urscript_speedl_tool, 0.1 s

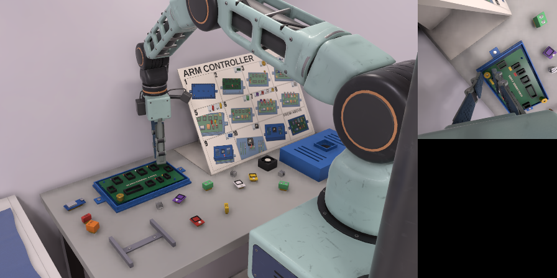R -144 553 1010, 0 100 0, 31 0 -95, 27. Base. Camera 598, -1 45 89, 100 1 0

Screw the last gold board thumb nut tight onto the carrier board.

speedl(in_tool([0.000, 0.000, 0.000, 0.00, 0.00, -1.79]), a=5)
rq_move(206)
set_base([0.000, 0.000, 0.00])
